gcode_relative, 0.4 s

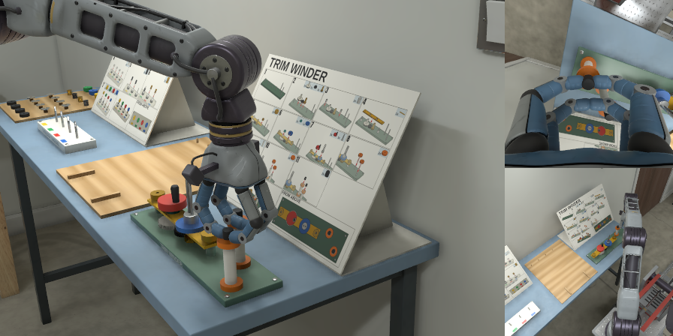R -245 -446 906, 0 0 -100, 94 34 0, 8, tips 19 -12 129, 18 11 129, -18 6 128, -18 -5 128. Base. Camera -1006 -36 1335, 81 -47 -35, -51 -86 -4

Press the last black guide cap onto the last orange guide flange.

G91 G1 X-0.4 Y0.1 Z9.6 A0.0 B0.0 C0.0 S0.0
M100 (index) 1.0 0.0 0.0
